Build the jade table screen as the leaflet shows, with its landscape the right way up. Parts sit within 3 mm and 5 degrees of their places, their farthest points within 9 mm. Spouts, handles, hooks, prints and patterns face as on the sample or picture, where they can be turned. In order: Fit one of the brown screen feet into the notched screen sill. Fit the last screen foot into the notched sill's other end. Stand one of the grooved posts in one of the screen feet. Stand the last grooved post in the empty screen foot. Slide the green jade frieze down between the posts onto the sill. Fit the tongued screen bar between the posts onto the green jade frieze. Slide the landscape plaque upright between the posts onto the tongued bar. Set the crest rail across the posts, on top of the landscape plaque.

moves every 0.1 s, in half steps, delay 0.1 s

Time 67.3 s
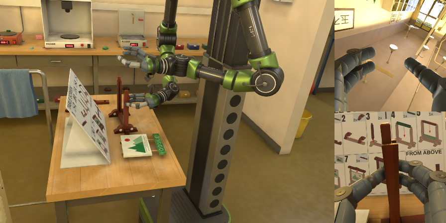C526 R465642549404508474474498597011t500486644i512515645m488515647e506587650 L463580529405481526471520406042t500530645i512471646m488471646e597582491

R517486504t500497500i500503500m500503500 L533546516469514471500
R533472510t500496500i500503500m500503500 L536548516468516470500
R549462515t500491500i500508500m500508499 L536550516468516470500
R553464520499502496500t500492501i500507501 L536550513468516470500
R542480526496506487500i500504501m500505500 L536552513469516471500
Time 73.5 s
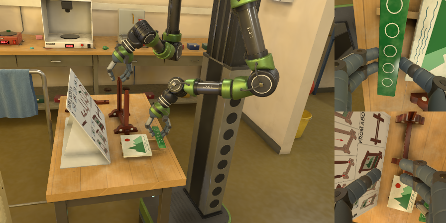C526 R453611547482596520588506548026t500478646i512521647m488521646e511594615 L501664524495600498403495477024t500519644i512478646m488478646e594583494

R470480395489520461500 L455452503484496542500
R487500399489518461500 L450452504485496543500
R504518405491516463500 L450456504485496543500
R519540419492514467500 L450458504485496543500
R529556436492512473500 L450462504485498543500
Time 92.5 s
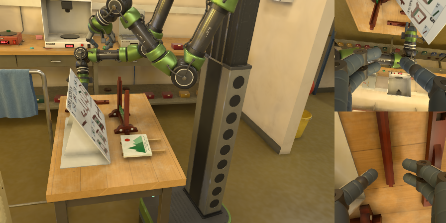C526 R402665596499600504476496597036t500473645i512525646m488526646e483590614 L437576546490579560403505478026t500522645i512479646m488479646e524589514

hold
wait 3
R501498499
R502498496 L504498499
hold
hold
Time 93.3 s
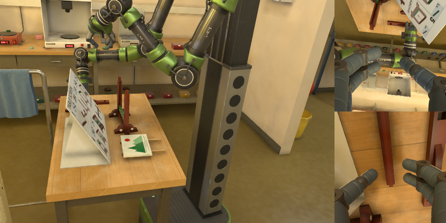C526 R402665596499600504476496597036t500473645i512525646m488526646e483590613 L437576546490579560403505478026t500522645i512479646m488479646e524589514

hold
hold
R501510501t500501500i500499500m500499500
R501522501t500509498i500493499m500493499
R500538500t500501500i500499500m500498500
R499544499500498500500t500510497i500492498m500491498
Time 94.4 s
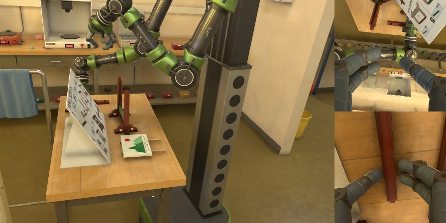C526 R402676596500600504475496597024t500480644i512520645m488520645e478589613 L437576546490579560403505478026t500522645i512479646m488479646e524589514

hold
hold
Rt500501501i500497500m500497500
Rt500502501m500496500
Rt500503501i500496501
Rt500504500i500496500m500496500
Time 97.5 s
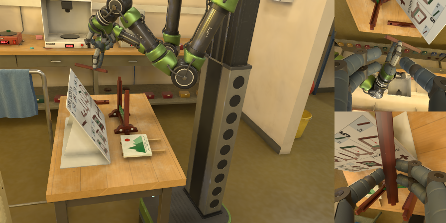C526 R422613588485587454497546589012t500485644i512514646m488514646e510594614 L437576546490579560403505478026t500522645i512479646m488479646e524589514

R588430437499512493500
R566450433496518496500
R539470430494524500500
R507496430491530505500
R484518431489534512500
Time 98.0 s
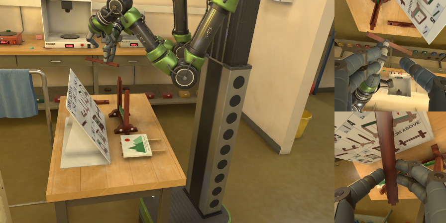C526 R436602574482587455509547588012t500485644i512514646m488514646e527593614 L438576546490579560403505478026t500522645i512479646m488479646e524589514

R468538437490536519500
R465552446492536524500
R470558454494534527500
R481560464496530528500
R499558472497528530500t500524488i500478489
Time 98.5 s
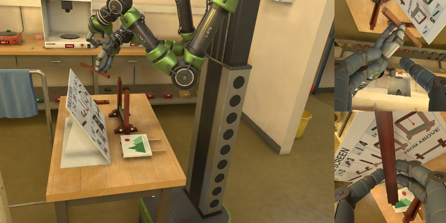C526 R429610562459581457523555580012t500485644i512514646m488514646e538590621 L437576546490579560403505478026t500522645i512479646m488479646e524589514

R518554481496526528500
R547546495492526524500
R570534510489526518500
R589520533487530506500
R592504546486530499500
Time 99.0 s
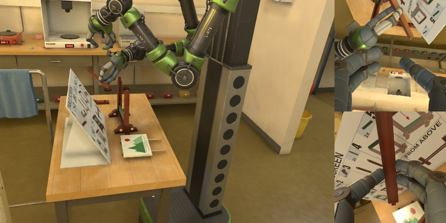C526 R436620559439570463528563572012t500485644i512514646m488514646e547584635 L437576546490579560403505478026t500522645i512479646m488479646e524589514

R570492545486526496500
R545492535490518495500
R524494524496514493500e504480537
R519498521499510493500e501486528
R517496519500512492500
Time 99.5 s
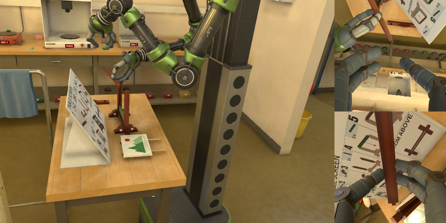C526 R448619567436569467541567562012t500485644i512514646m488514646e553575653 L438576546490579560403505478026t500522645i512479646m488479646e524589514

R522496521499512490500
R519492521498512491500
R518488529498520489500
R517482533500528482500
R514482531506534473500
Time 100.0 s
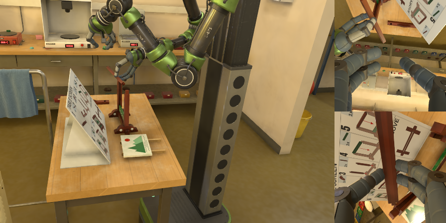C526 R451618573438574473552564556012t500485644i512514646m488514646e552572660 L438576546490579560403505478026t500522645i512479646m488479646e523589514

R510484518510534469500
R511488501515530465500
R518488484516524461500
R528490475515518457500
R540492470514514455500
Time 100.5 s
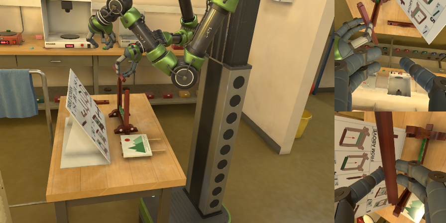C526 R454616575454588492577545546012t500485644i512514646m488514646e540576662 L437576546490579560403505478026t500522645i512479646m488479646e523589514

R550500474512512454500
R555506483507514454500
R557512492504516453500
R557514497501518456500t500524489m500478489
R550512496501516459500
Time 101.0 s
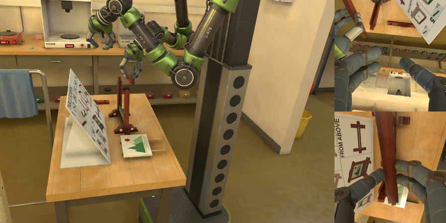C526 R465617571485599501591513539012t500485644i512514646m488514646e531585651 L437576546490579560403505478026t500522645i512479646m488479646e523589514

R541506495499512466500
R527502494500506479500
hold
hold
hold
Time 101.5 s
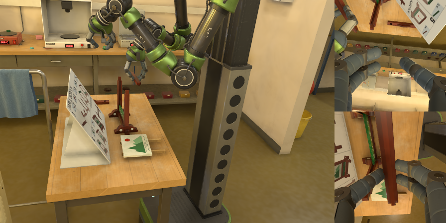C526 R472618570504600501594496533012t500485644i512514646m488514646e529587646 L437576546490579560403505478026t500522645i512479646m488479646e523589514

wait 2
R488498495504500499500
R474496489508500500500
R453490480515500502500
R440488475520500504500
R440492475520502504500
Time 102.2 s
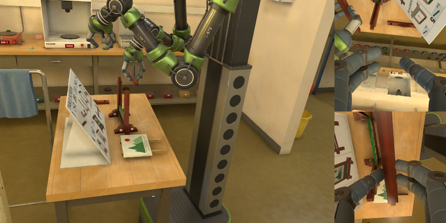C526 R468618569504600505594495533012t500485644i512514646m488514646e527589640 L438576546490579560403505478026t500522645i512479646m488479646e523589514

R452504479520502504500
R472520487515500502500
R489534494510500502500
R499538499
R501534501
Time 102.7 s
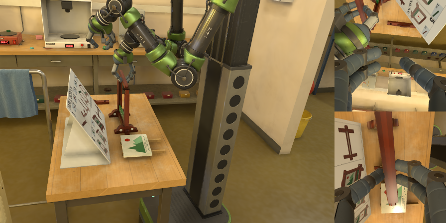C526 R458620565502598518595492532012t500485644i512514646m488514646e520593628 L437576545490579560403505478026t500522645i512479646m488479646e523589514

R501524501
R503518500497500500500
R501512499493500498500
R503510497489500497500
R501510499486500496500
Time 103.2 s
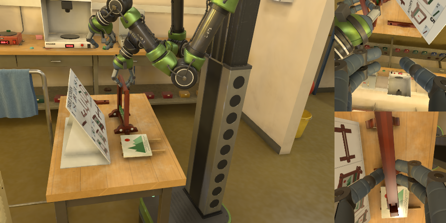C526 R458626565502599517595492531012t500485644i512514646m488514646e521593630 L437576546490579560403505478026t500522645i512479646m488479646e523589514

R501512501485500495500
R501514504485500495500
R501518504485500495500
R503524503487500498500
R503528503490500498500
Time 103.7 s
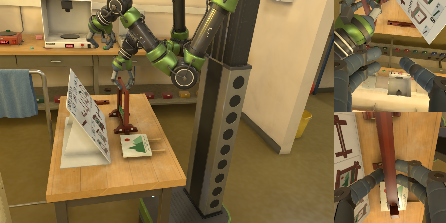C526 R458628565506600506594492532012t500485644i512513646m488514646e525592632 L438576546490579560403505478026t500522645i512479646m488479646e523589514

R501522501
hold
hold
hold
hold
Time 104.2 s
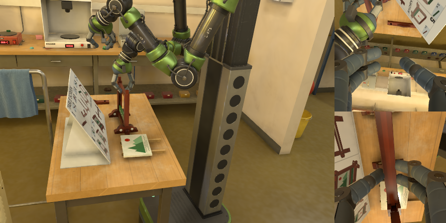C526 R458633565507600502594493533012t500485644i512513646m488514646e527591634 L437576546490579560403505478026t500522645i512479646m488479646e523589514

R503516500
R503536500
R503562500
R503576500t500524489i500477488
R503586500
R503588500
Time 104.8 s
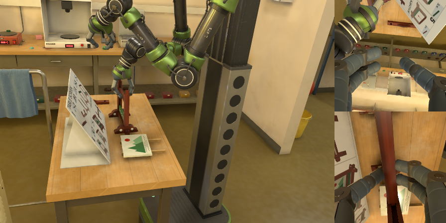C526 R458641565507600502594493533012t500485644i512513646m488513646e528591634 L438576546490579560403505478026t500522645i512479646m488479646e523589514

R503582500
R503570500
R503552500
R503534500
R501522499
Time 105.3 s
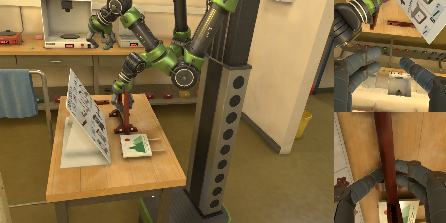C526 R458658565507600502594493533012t500484644i512513646m488513645e528591634 L437576546490579560403505478026t500522645i512479646m488479646e523589514

R501514499
hold
hold
hold
hold
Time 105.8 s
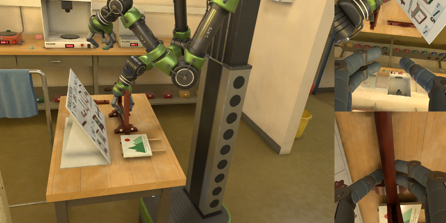C526 R458660565507600502594493533012t500484644i512513645m488513645e527591634 L438576546490579560403505478026t500522645i512479646m488479646e523589514

R503502500t500513495i500489495m500489495 L502500482500494503500
R503500500t500499500i500499500m500499500 L504502462500488506500
Rt500498500i500501500m500501500 L505506434498478510500
R503496500t500497500i500502500m500502500 L505508412496472514500
R503476500t500497500i500503500m500503500 L507508397493466517500
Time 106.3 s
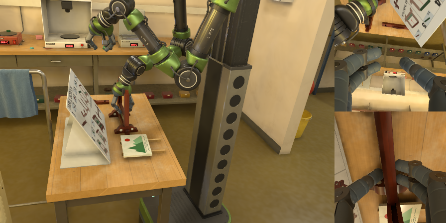C526 R458661565507600502594493533016t500482645i512515646m488515646e527591634 L437576538483579559405501470026t500522645i512479646m488479646e526590513

R503450500t500492500i500509500m500509500 L506510390492464518500
R503424500t500484501i500517501m500517501 L506510390492462518500
R503410500t500477501i500524501m500524501 L504510397493464517500
R501402501t500474500i500528500m500527500 L503508414494470514500
R501404501t500473500i500529500m500528500 L504506435495476510500
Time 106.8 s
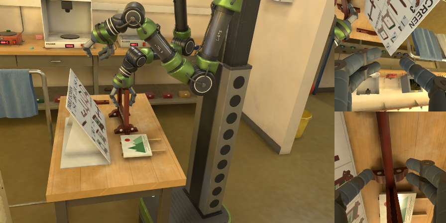C526 R458648565507600502594493533056t500462646i512535647m488535647e528591635 L438578515459578548416488447026t500522645i512479646m488479646e539593510

R501418501500498500500t500474500i500526500m500528500 L502504460
R501438499501494501500t500476500i500524500m500522501
R506466489501488504500i500516499m500513500 L502500496499498501500
R513488472503486506500i500509499m500509499
R526506445501486504500
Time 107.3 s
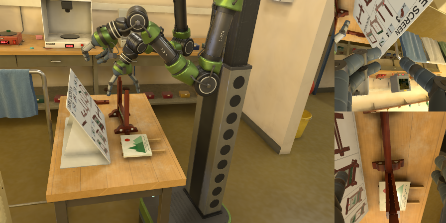C526 R459634564505600502593494537126t500427646i512572647m488569647e527591634 L437579508452577542421484440026t500522645i512479646m488479646e543594510

R534514418501490501500
R545520395501496501500 L503498500
R553522383
R560526379500504503500
R560534382497508503500
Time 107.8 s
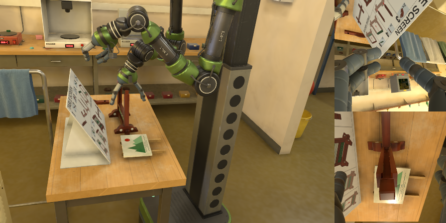C526 R466638545503600504591496541126t500426646i512574646m488573647e517593629 L437579508452577542421484440026t500522645i512479646m488479646e543594510

R557548387497514503500
R551566395497518503500
R540584413496522501500
R529596431496524501500
R518590457494520500500
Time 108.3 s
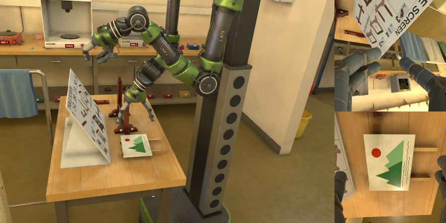C526 R477651522501600503595498530126t500426646i512574646m488573647e510595612 L438579508452577542421484440026t500522645i512479646m488479646e543594510

R510574478496514501500
R505546493
hold
hold
R501500501
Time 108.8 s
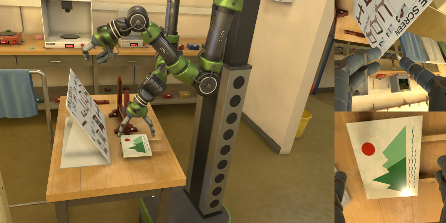C526 R479663518501600501598499522126t500426646i512574646m488573647e509594606 L438579508452577542421484440026t500522645i512479646m488479646e543594510

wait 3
L501498504
hold
R501500504
L500500503
hold
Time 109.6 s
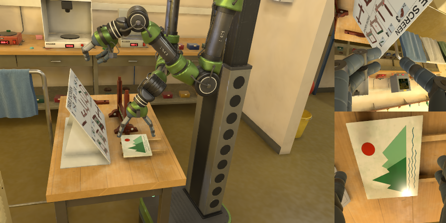C526 R479663518501600500597499522126t500426646i512574646m488573647e509594606 L437579509452577542421484440026t500522645i512479646m488479646e543594510

hold
hold
R500510500
R500522500
R499536501
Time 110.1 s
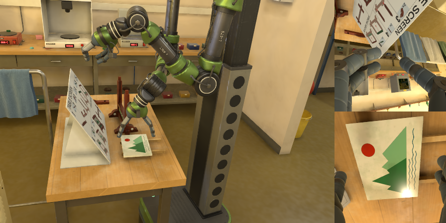C526 R478664518501600500597499522126t500426646i512574646m488573647e509594606 L437579509452577542421484440026t500522645i512479646m488479646e543594510

R499544501499500499500
R499546501
R500542500 L503498503
R501528501
R501514501
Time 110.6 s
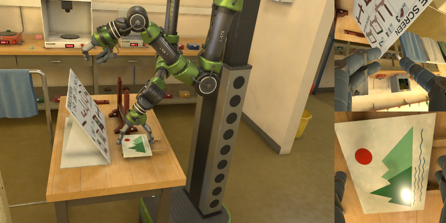C526 R478673518502600500597498522126t500426646i512574646m488573647e509594604 L437579509452577542421484440026t500522645i512479646m488479646e543594510

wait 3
Rt500504500i500495500m500495500
hold
Rt500504500i500495500m500495500
Rt500504500i500495500m500496500
Rt500504500i500495500m500496500
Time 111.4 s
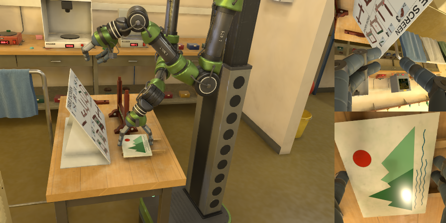C526 R478674518502600500597498522120t500430646i512567647m488567647e508594604 L437579509452577542421484440026t500522645i512479646m488479646e543594511

Rt500499500i500495500m500496500
Rt500505501i500496501m500497501
Rt500519504i500487503m500487503
Rt500533503i500478503m500478503
R501496501t500536503i500473503m500474503
R501476501t500536502i500472502m500472502
R500452503500502503500t500535502i500471502
R490430501498504510500
